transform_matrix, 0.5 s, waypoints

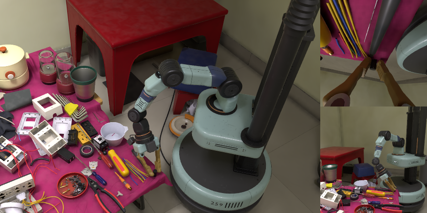R 258 220 302, -41 41 -81, -70 -71 0, 15. Camera 163 1020 1391, 9 -72 -69, -98 -19 8
matrix: 0.578 -0.704 -0.412 0.258 -0.572 -0.710 0.410 0.220 -0.582 -0.002 -0.813 0.302; gripper: 0.015

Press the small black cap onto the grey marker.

matrix: 0.663 -0.705 -0.254 0.257 -0.659 -0.709 0.249 0.223 -0.355 0.002 -0.935 0.317; gripper: 0.000
